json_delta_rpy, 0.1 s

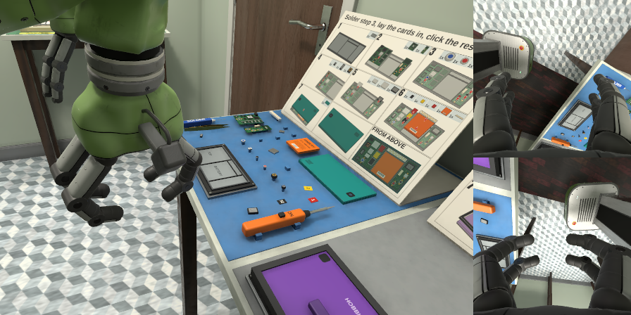R 372 -166 115, 0 18 -98, -100 3 0, 44, tips 18 -33 132, 18 28 131, -18 28 131, -18 -28 130. L 440 164 140, 0 0 -100, 98 17 0, 126, tips 18 74 147, 18 -74 147, -18 -74 147, -18 74 147. Base. Camera 274 -446 350, 56 64 -53, 77 -63 6

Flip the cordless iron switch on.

{"right": {"position": {"x": -1.4, "y": -0.3, "z": 0.5}, "rotation": {"roll": 0.0, "pitch": -0.2, "yaw": 0.0}, "grip": 0.29, "thumb": {"thumb_x": 0.0, "thumb_y": 1.3, "thumb_z": 0.5}, "index": {"index_x": 0.0, "index_y": -1.4, "index_z": -0.1}, "middle": {"middle_x": 0.0, "middle_y": -1.3, "middle_z": 0.0}, "ring": {"ring_x": 0.0, "ring_y": 1.3, "ring_z": -0.1}}, "left": {"position": {"x": -1.5, "y": -0.3, "z": 0.7}, "rotation": {"roll": 0.0, "pitch": -0.2, "yaw": 0.0}}, "base": {"forward": 8.7, "left": 2.8, "turn_left": -0.6}}
